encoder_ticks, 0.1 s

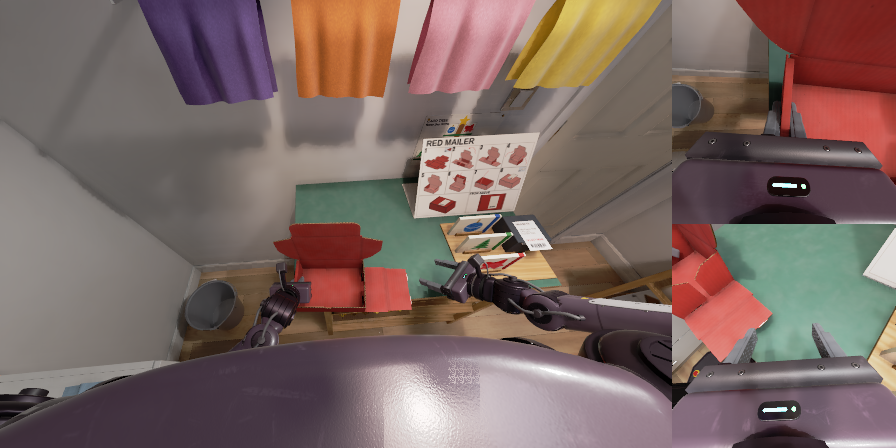R joints 54 88 -121 107 17 12 56, 363 -328 922, 58 50 -64, 66 -76 0, 80. L joints -14 30 -47 109 26 -45 28, 388 92 873, 62 -12 -77, -9 -99 7, 9. Torso joints 888. Base. Head -5 56. Camera 122 -9 1587, 56 -5 -83, -9 -100 0
2667,3052,670,3264,2243,2190,2682,80,1884,2385,1514,3288,2345,1540,2363,9,888,0,0,2048,1992,2685

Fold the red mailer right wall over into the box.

2601,2953,646,3173,2374,2180,2726,80,1860,2403,1556,3289,2260,1592,2446,0,888,0,0,2048,1993,2685
